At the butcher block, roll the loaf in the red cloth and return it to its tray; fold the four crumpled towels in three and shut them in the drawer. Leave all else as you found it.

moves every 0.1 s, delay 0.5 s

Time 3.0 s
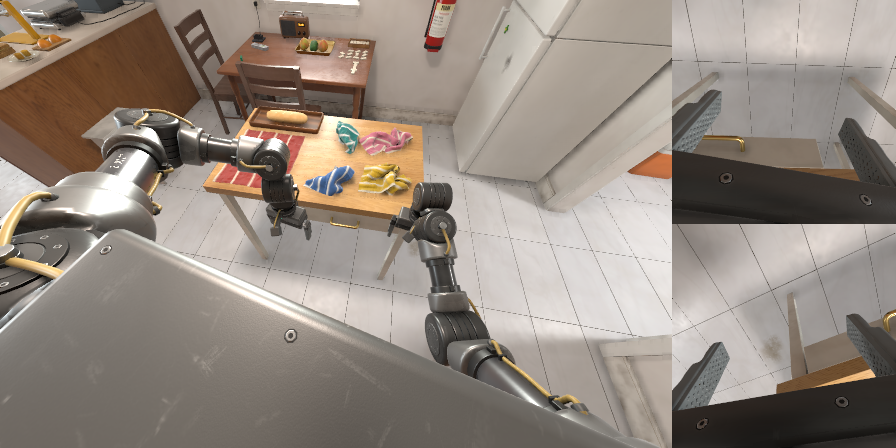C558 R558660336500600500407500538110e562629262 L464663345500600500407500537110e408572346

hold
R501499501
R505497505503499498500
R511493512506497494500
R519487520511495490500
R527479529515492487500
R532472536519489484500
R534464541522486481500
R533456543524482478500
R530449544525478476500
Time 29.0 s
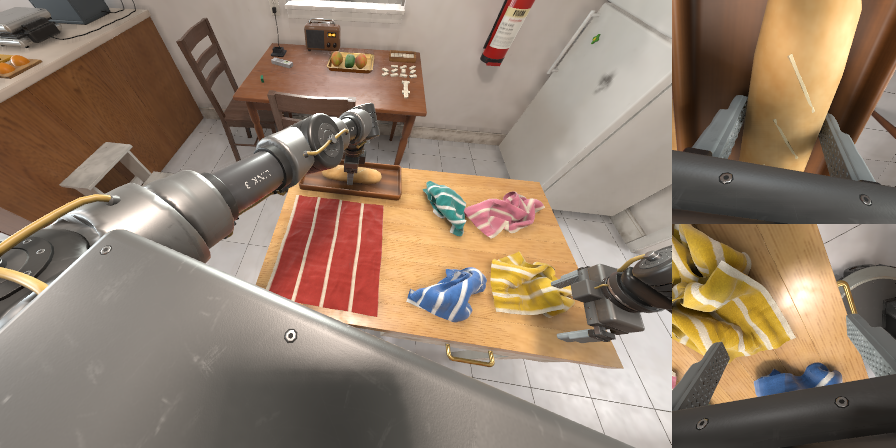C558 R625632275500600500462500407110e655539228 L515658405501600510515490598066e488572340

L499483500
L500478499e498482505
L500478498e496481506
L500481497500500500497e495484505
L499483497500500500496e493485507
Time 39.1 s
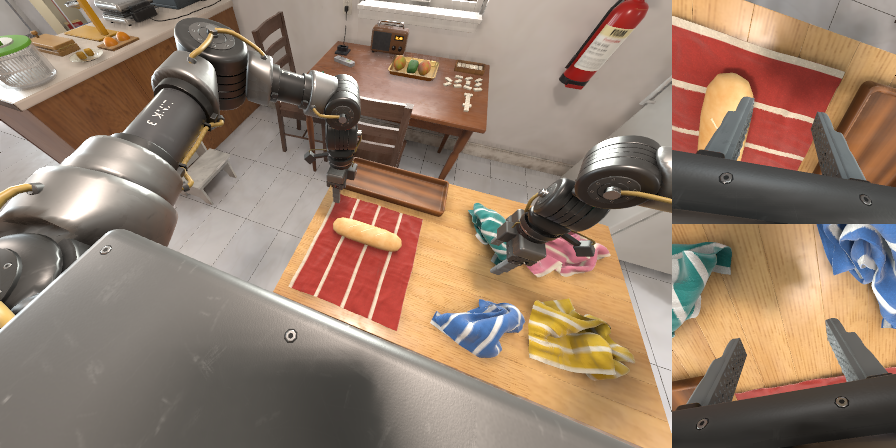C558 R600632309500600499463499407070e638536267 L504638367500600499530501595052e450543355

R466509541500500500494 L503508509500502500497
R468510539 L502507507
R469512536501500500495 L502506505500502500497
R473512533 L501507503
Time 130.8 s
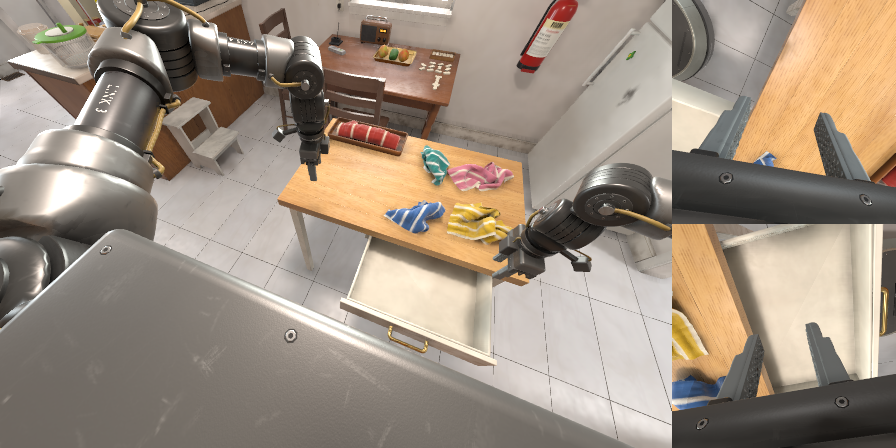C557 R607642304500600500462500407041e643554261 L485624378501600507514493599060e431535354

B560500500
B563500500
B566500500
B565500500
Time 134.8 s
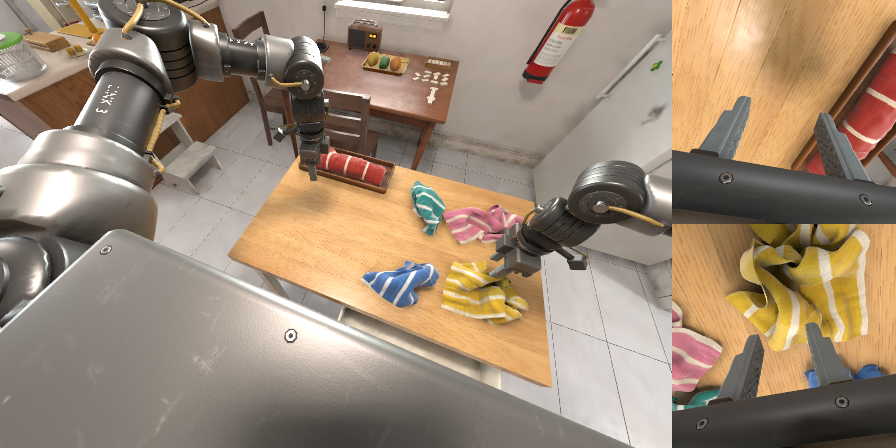C558 R604641306499600498462498408041e642553263 L485624378500600507514493599060e430535354

R470498509491504503500e472502524
R471499509491504503500e474500522
R472500508491504503496e473497521
R474501507492504504500e474501517
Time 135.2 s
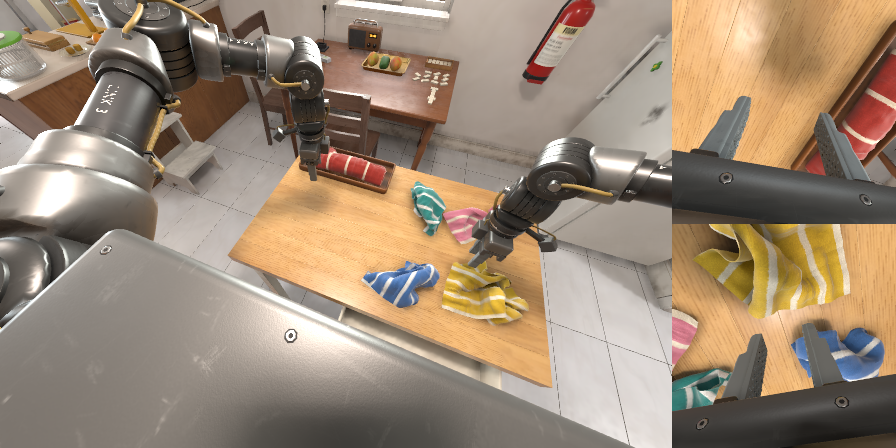C558 R590639310495599485457485411033e631545277 L485625378501600507514493599060e431535354

R475503505492504504500e476506515
R476507503492503504500
R477511501492503504500
R478514500492503504500
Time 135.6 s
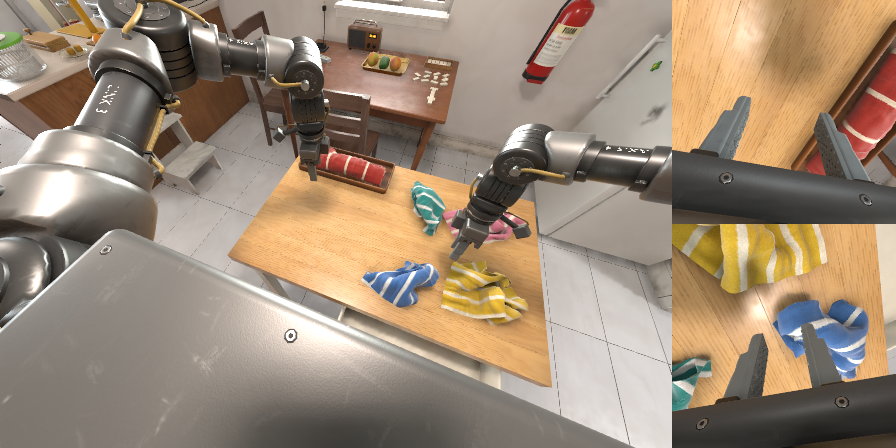C558 R578638315490596473452471417029e616543289 L485625378500600507514493599060e431535354

R479517498492504504497
R479519497492504504500
R482519496493503503500
R488513497496502502500
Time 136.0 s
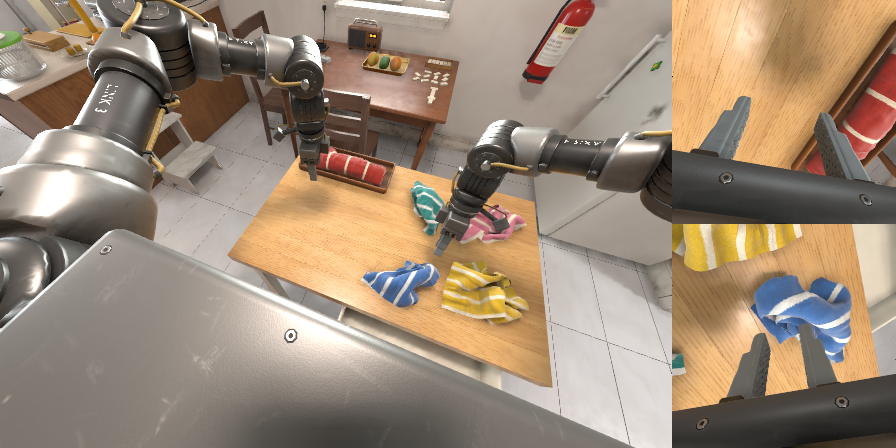C558 R569640316484592464451461422029e610545294 L485624378501600507514493599060e431535354

hold
hold
R500500499500500500500
hold
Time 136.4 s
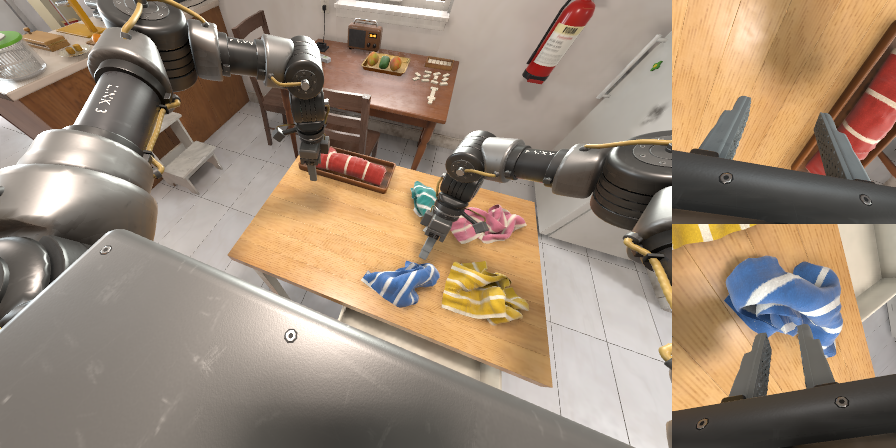C558 R560647315477586455449449430026e600554299 L485625378501600507514493599060e431535354

R500500500
hold
hold
hold
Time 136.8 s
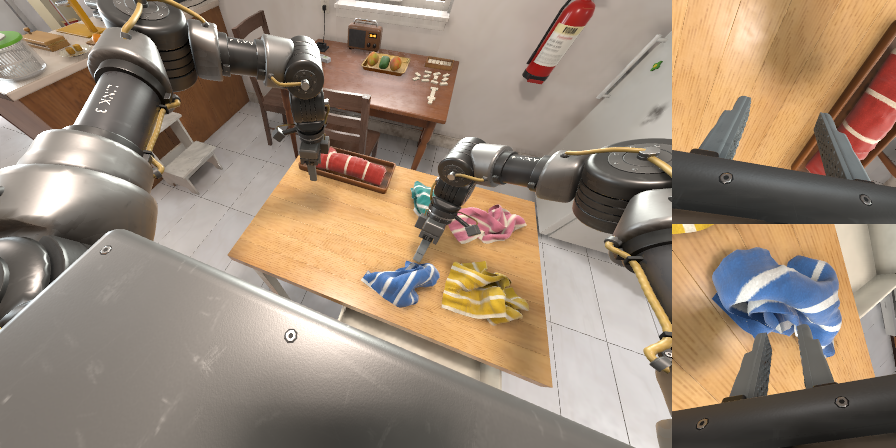C558 R559649315476585454449448431026e599556299 L485624378501600507514493599060e431535354

R499503498500500500503
R498507496
R498510495
R498510495
R498510495
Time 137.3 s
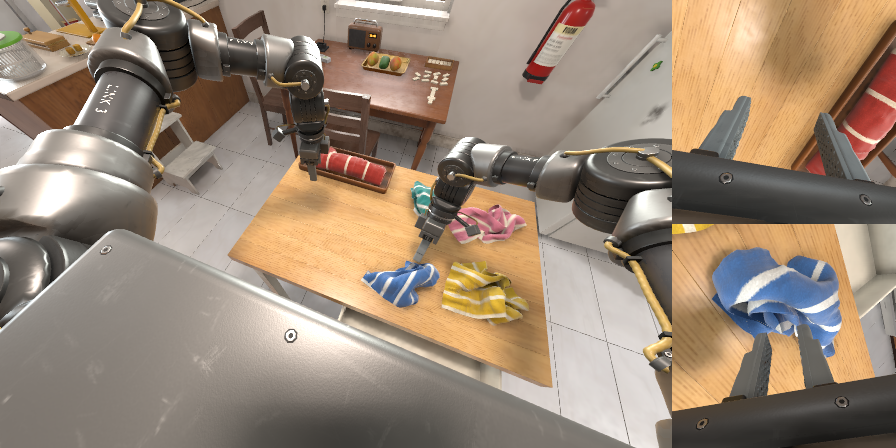C558 R559649315476585454449448431026e599556299 L485625378501600507514493599060e431535354

R498510495500500500503
R498510496
R498510496
R497510495
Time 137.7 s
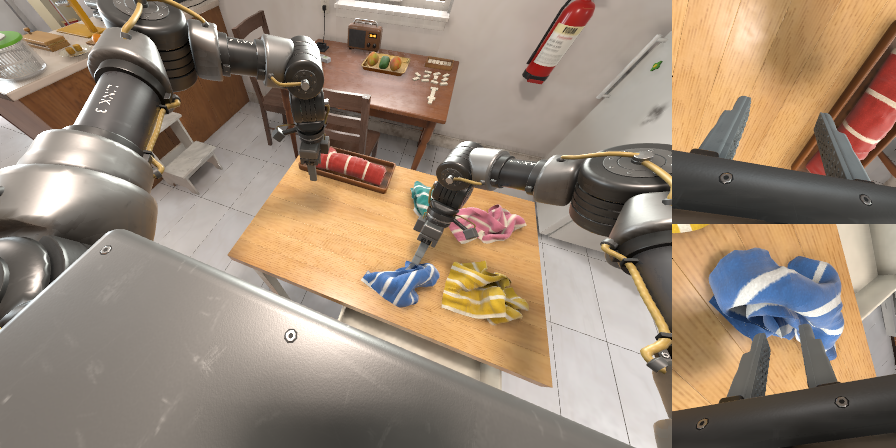C558 R558651314476585453449448431029e599558299 L485625378501600507514493599060e431535354

R498510495
hold
R500503499
hold
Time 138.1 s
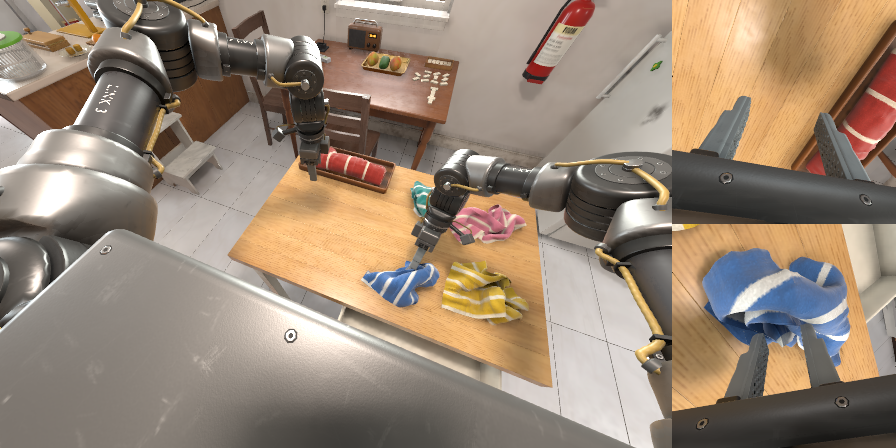C558 R558655312476585453449448431032e599561298 L485624378501600507514493599060e431535354

hold
hold
R500500500500500500493
hold
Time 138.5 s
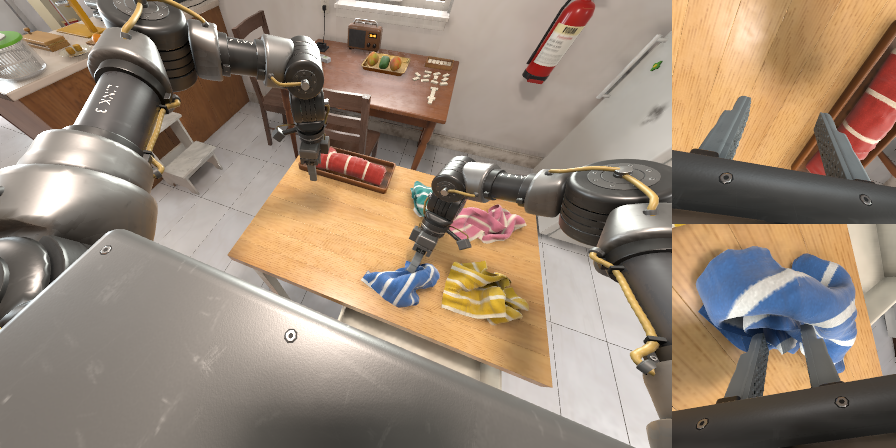C558 R557658311476585453449448431032e599563298 L485624378501600507514493599060e431535354

R500499499500500500493
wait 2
R500500500
R500500500500500500490
R500500500500500500490
R500500500500500500490
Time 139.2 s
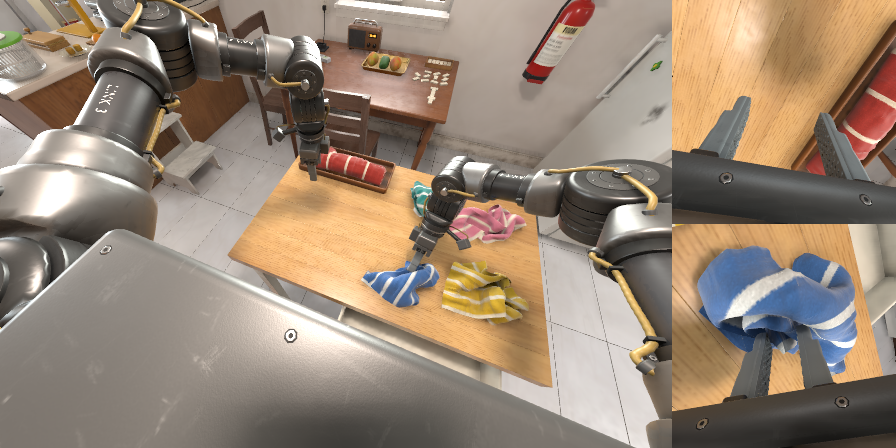C558 R557658311476585453449448431025e599563298 L485625378501600507514493599060e431535354

hold
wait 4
R500500500500500500494
hold
hold
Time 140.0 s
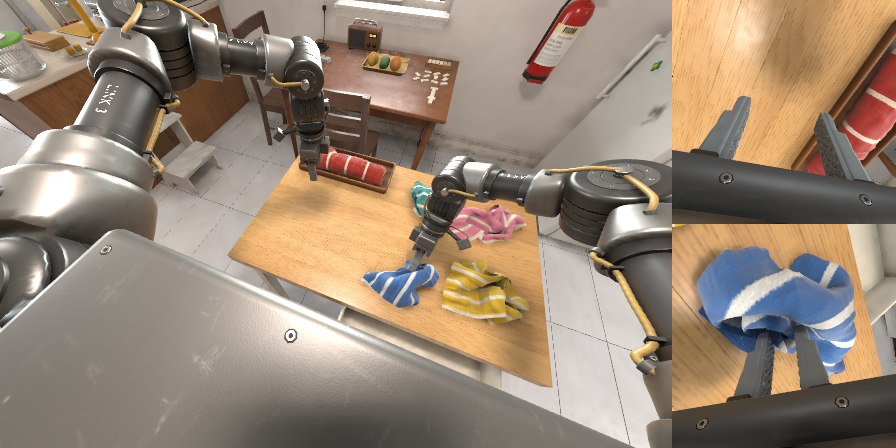C558 R557658311476585453449448431015e599563298 L485625378501600507514493599060e431535354

hold
hold
hold
R500500500500500500495
hold
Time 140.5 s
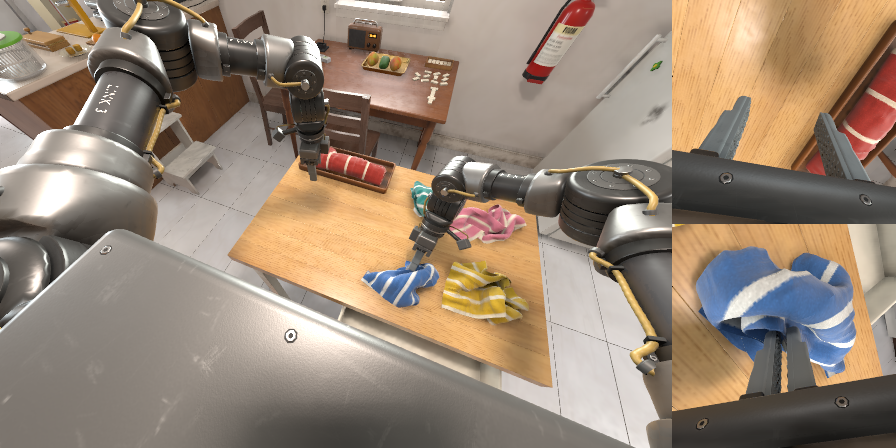C558 R557658311476585453449448431008e599563298 L485625378501600507514493599060e431535354

hold
hold
hold
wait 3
R501493504504499498500
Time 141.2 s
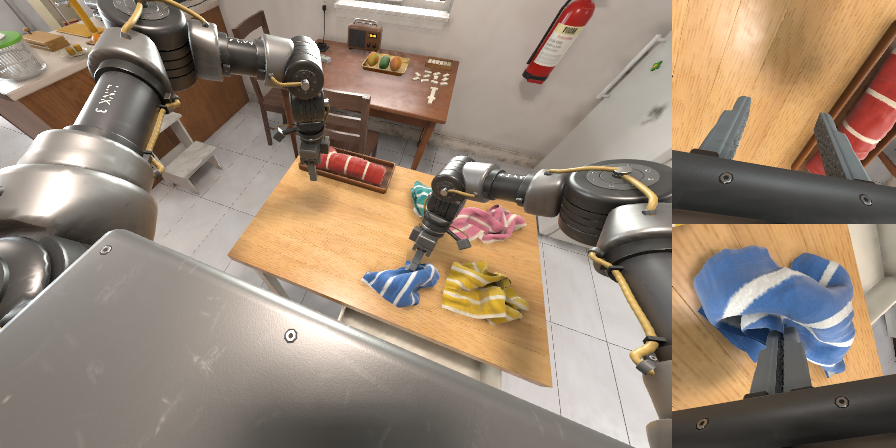C558 R557658311476585453449448431003e599563298 L485625378501600507514493599060e431535354

R502487508507498496500
R503481512510498495500
R502479512510498495500
R502477512510498495500
R501476512509497495500e502475500
R501475513509498495500e501473501
R500473513510498496500
R498470513510497498500
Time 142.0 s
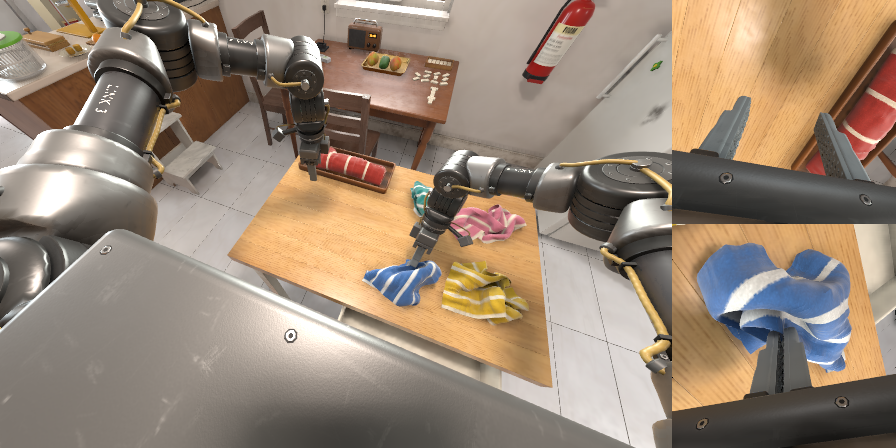C558 R558653314481590461448457426003e602557298 L485625378501600507514493599060e431535354

R497467513510497500500
R495464514509497502500
R494461515509497503500
R493459516510496502500
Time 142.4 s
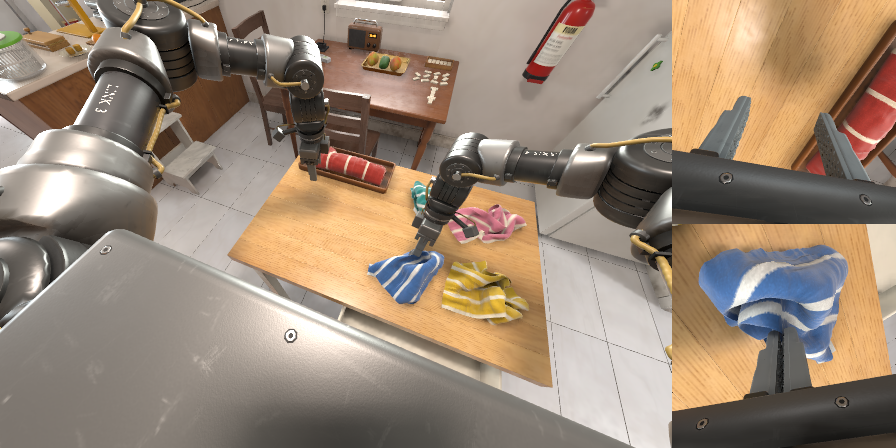C558 R558645318488595471448469420003e602550298 L485624378500600507514493599060e431535354

R492458515510496502500
R491457515510496502500e504470492
R491458513509496503500e502471492
R492460513510497503500
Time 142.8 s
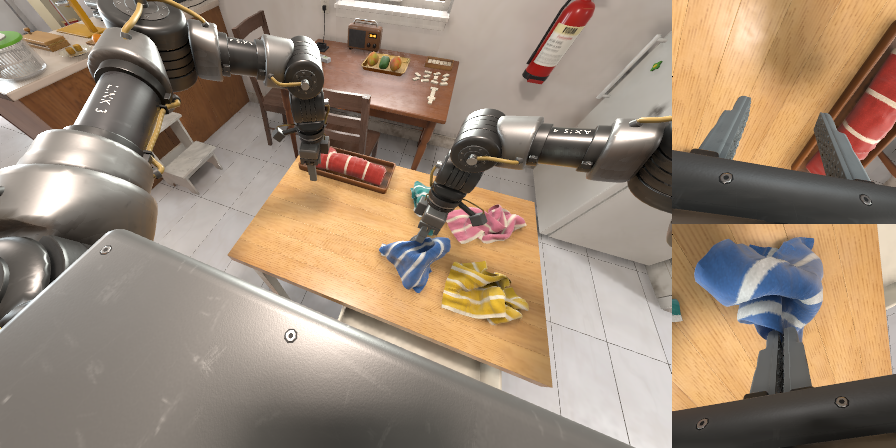C558 R557633323489598483451480415003e605540296 L485625378501600507514493599060e431535354

R492463512509497502500
R493464511508498503500
R493465509506498503500
R493465508505499504500
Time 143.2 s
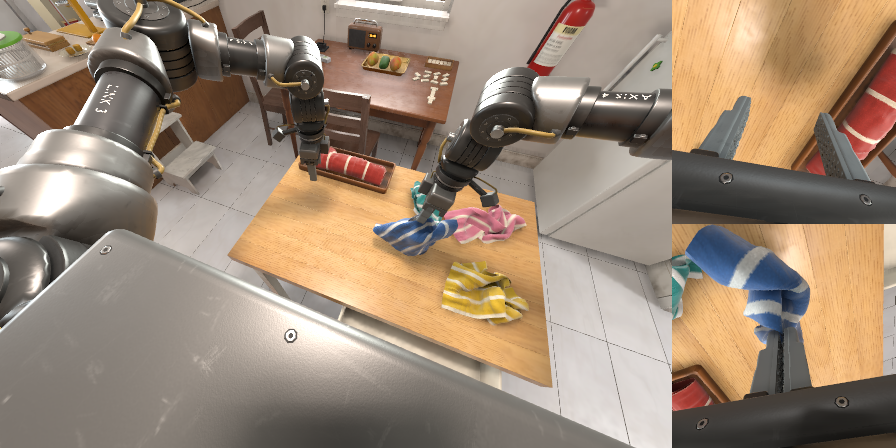C558 R554617329487599495456490411003e607530293 L485625378501600507514493599060e431535354

R493464508505499504500
R493465508505499504500
R493467508505499504500e500482492
R494471506504499504500
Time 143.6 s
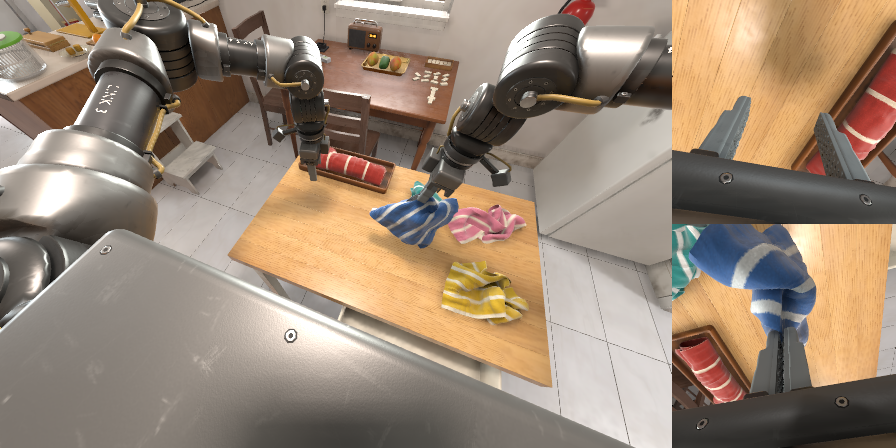C558 R551603334484598506459499409003e608521290 L485625378501600507514493599060e431535354

R494474505505499504500
R495481504505499504500
R497488503504500503500
R499494502503500502500
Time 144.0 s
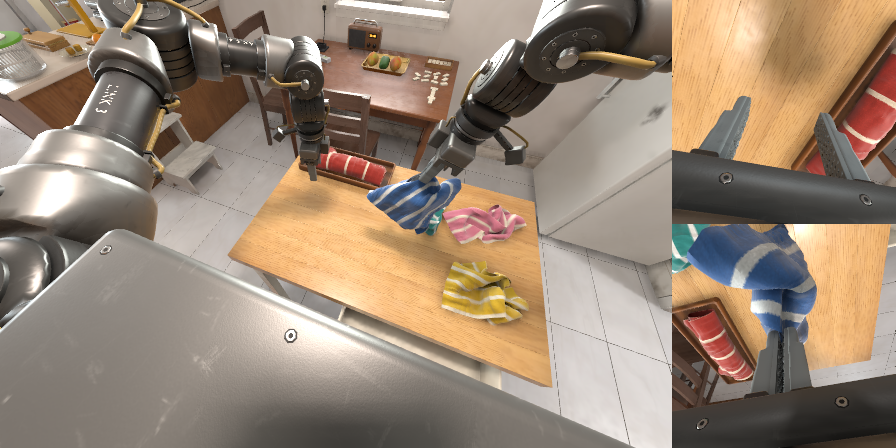C558 R548587338478597513461504408003e609513286 L485625378501600507514493599060e431535354

hold
hold
hold
hold
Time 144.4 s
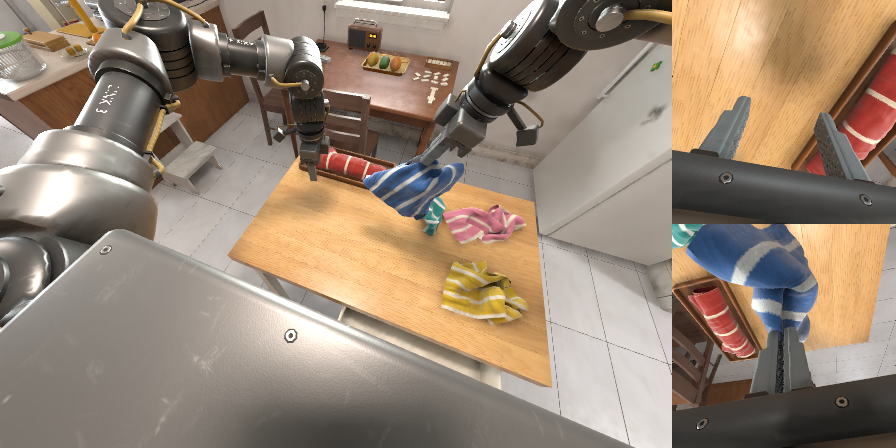C558 R546579340473594519461507408003e610510284 L485625378501600507514493599060e431535354

hold
hold
hold
hold
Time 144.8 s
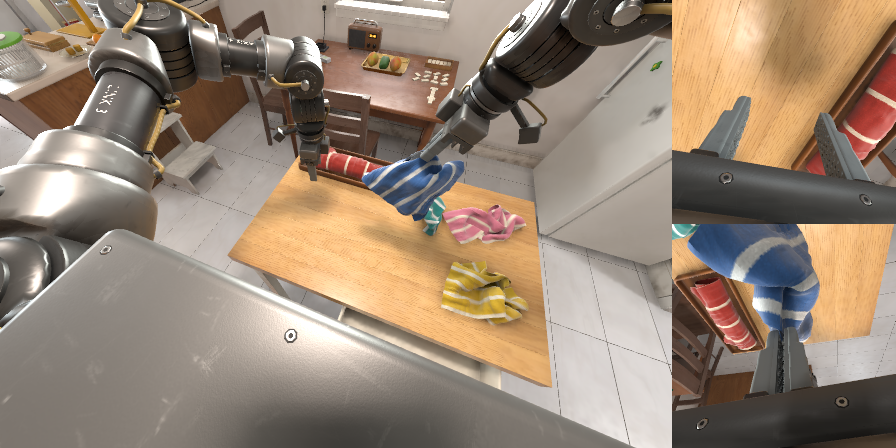C558 R546578340472594521461509408003e611510284 L485625378501600507514493599060e431535354

hold
hold
hold
hold
